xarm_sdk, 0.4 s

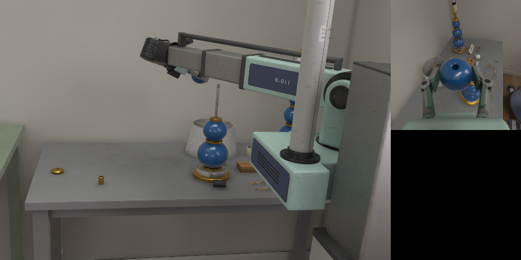R 711 251 1106, 38 -82 -42, -92 -38 -9, 64. Base. Camera -983 609 1412, 94 -20 -29, -18 -98 7
arm.set_servo_cartesian([710.6, 251.2, 1106.0, -168.1, -64.7, -78.3])
arm.set_gripper_position(567)
base.move(0.0, 0.0, 0.0)

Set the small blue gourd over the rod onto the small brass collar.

arm.set_servo_cartesian([679.5, 187.1, 1122.9, -180.6, -64.1, -68.9])
arm.set_gripper_position(480)
base.move(0.0, 0.2, 0.0)
